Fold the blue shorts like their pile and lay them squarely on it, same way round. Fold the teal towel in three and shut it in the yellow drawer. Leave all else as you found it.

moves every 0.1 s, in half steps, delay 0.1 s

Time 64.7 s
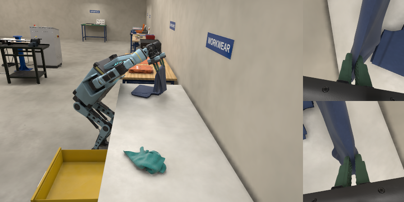C523 R526632727540591488587459474009e443624710 L540631776540591488413542526008e478624832

B499503500
B499503500
hold
hold
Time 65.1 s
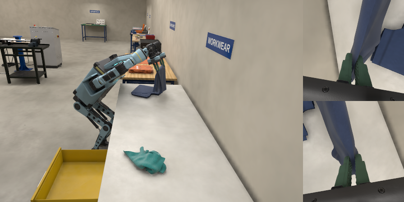C523 R526632729540591488587459474009e443624712 L540631777540591488413542526008e478624834

hold
hold
hold
hold
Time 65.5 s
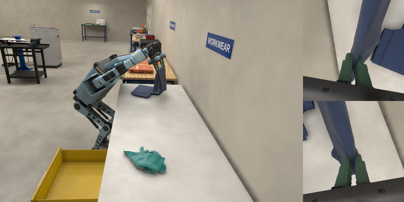C523 R526632729540591488587459474009e443624712 L540631777540591488413542526008e478624834

hold
hold
hold
hold
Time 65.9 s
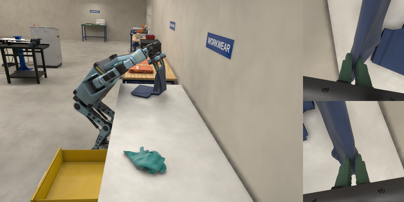C523 R526632729540591488587459474009e443624712 L540631777540591488413542526008e478624834

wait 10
R501500503 L501500503
R510498519498500495500 L510498519498500495500
R520498535497500489500 L520498535497500489500
R526498545497500489500 L526498545497500489500
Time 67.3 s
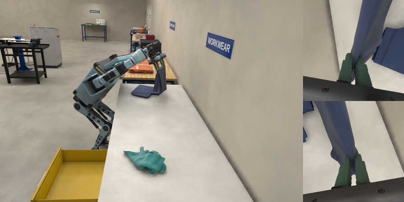C523 R528632731542590487586456474009e444624713 L542631779542590487414544526008e479624836

R527498543497500489500 L527498543497500489500
R526496541498500487500 L526496541498500487500
R526496541498500487500 L523496542498500487500
R525498543498500487500 L522496543497500489500
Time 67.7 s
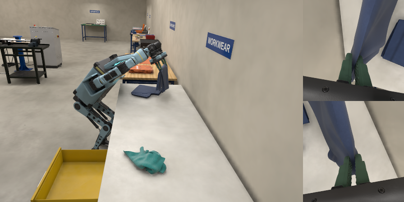C523 R534631742550585485582447476009e446624722 L548631790551585485419553524008e482627850

R524500540497500489500 L523500542497500489500
R512514524497500492500 L511514526497500492500e504510543
R497528510 L495528509
R489536499e499508450 L488534501
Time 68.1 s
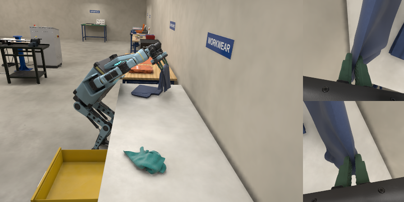C523 R537634748555582483578442477009e447625725 L551633796555582484422558523008e483628858

R486536501 L487536502
R477536506501500503500 L480536508501500503500
R470536509502500505500 L470538509502500505500
R466536509501500507500 L466536509502500505500
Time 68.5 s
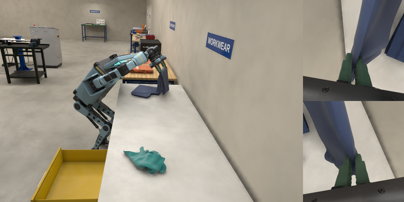C523 R533642749555582484579443477009e447628715 L547641797554583484421556523008e485632864

R466536509501500507500 L466536509502500505500
R468536510502500505500 L468536510502500505500
R468536510502500505500 L468536510502500505500
R468536510502500505500 L466536509502500505500
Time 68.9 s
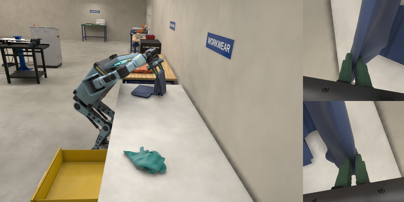C523 R526650751551585485581447476009e447630708 L540649799551585485419553524008e485636871

R469536508503500508500 L466536509501500507500e497508523
R468534510503500508500e496506482 L468532510503500508500
R465530511503500508500 L466528509503500508500
R465526511503500508500 L465528511503500508500
